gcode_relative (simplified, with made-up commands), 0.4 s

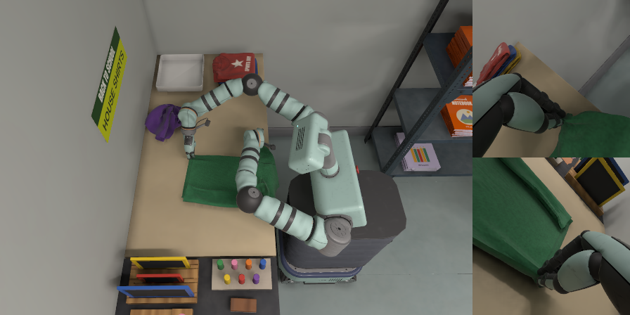R 655 -207 831, -1 0 -100, 15 99 0, 0, tips 12 32 105, 18 40 105, 5 41 105. L 353 -262 845, -7 -2 -100, 13 99 -3, 0, tips 12 -37 104, 19 -40 105, 5 -37 104. Base. Camera 451 588 2129, 1 -52 -86, -100 1 -1

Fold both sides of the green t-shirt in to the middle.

T1 G91 G1 X-0.1 Y4.1 Z5.3 A0.2 B-0.4 C0.0 S0.0
T2 G91 G1 X1.1 Y10.1 Z16.8
